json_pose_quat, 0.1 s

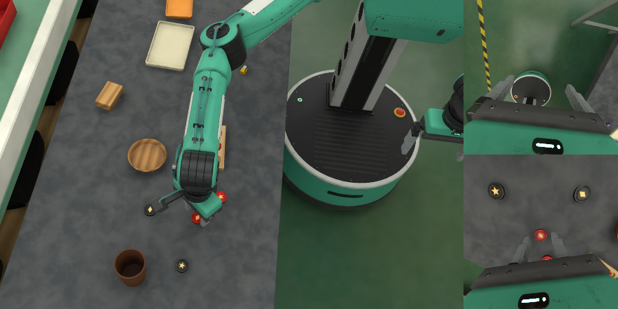R 737 -528 34, 0 1 -100, -65 -76 -1, 44. L 603 -33 213, 0 0 -100, 0 -100 0, 110. Camera 1225 -471 1129, -51 0 -86, -10 99 7
{"right": {"position": [0.737, -0.528, 0.034], "rotation": [0.004, -0.938, 0.348, 0.000], "gripper": 0.044}, "left": {"position": [0.603, -0.033, 0.213], "rotation": [0.001, -1.000, 0.000, 0.001], "gripper": 0.110}}

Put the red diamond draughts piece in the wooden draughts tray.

{"right": {"position": [0.737, -0.528, 0.025]}}
